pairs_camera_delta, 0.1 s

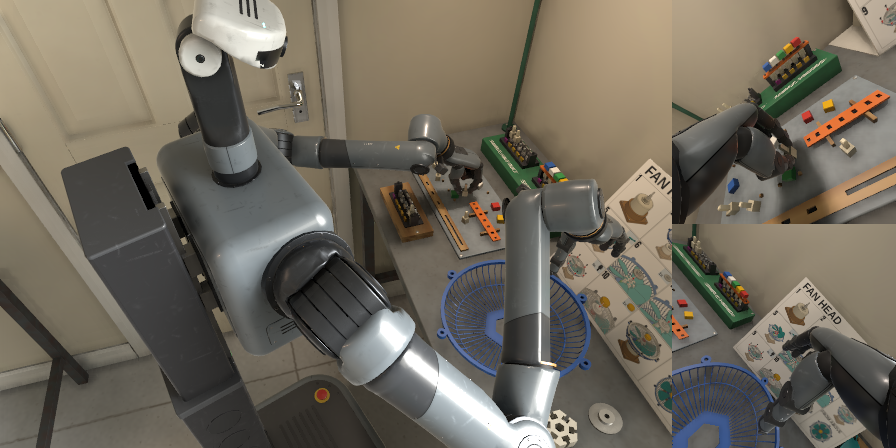R 439 55 885, 7 69 72, 86 -41 31, 96, tips 17 -13 122, 29 106 123, 6 107 125, -18 107 121. L 330 -92 1250, 12 69 71, -96 27 -10, 0, tips 16 -35 123, 25 -59 124, 6 -44 69, -13 -41 61. Base. Camera 897, -7 -69 -72

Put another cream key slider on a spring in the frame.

R: position x=-1 y=+0 z=+0 rotation rx=+0.0 ry=+0.0 rz=+0.0 | L: position x=-43 y=+6 z=-15 rotation rx=-0.8 ry=-2.9 rz=-2.7 grip=+1 thumb thumb_x=+1 thumb_y=-4 thumb_z=-1 index index_x=-1 index_y=+5 index_z=-1 middle middle_x=+0 middle_y=+0 middle_z=-1 ring ring_x=+0 ring_y=+0 ring_z=+0
